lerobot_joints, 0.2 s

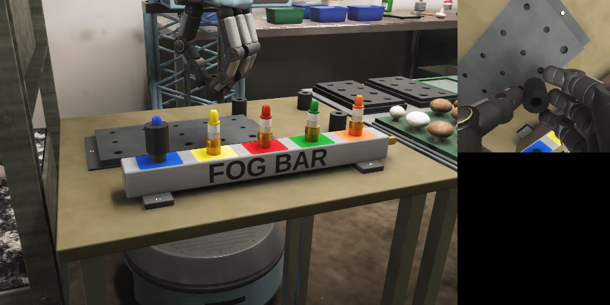R joints 33 40 29 108 -29 39 -34, 683 -126 130, 0 0 -100, 69 73 0, 28, tips 0 -24 176, 30 19 177, 0 27 179, -30 18 177. Torso joints 602. Camera 1384 -299 293, -89 25 -39, 27 96 0
{"j1.pos": 33.4, "j2.pos": 40.1, "j3.pos": 28.7, "j4.pos": 107.9, "j5.pos": -29.2, "j6.pos": 39.4, "j7.pos": -34.1, "grip.pos": 18, "thumb_x.pos": 0.0, "thumb_y.pos": -24.0, "thumb_z.pos": 175.9, "index_x.pos": 30.3, "index_y.pos": 18.9, "index_z.pos": 176.9, "middle_x.pos": 0.0, "middle_y.pos": 27.1, "middle_z.pos": 178.7, "ring_x.pos": -30.3, "ring_y.pos": 18.3, "ring_z.pos": 176.8, "t1.pos": 601.9}

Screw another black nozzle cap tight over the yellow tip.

{"j1.pos": 37.9, "j2.pos": 42.9, "j3.pos": 35.4, "j4.pos": 104.9, "j5.pos": -34.9, "j6.pos": 43.0, "j7.pos": -55.3, "grip.pos": 8, "thumb_x.pos": 0.0, "thumb_y.pos": -20.0, "thumb_z.pos": 174.9, "index_x.pos": 30.3, "index_y.pos": 19.7, "index_z.pos": 177.7, "middle_x.pos": 0.0, "middle_y.pos": 18.0, "middle_z.pos": 176.7, "ring_x.pos": -30.3, "ring_y.pos": 19.1, "ring_z.pos": 177.7, "t1.pos": 602.2}
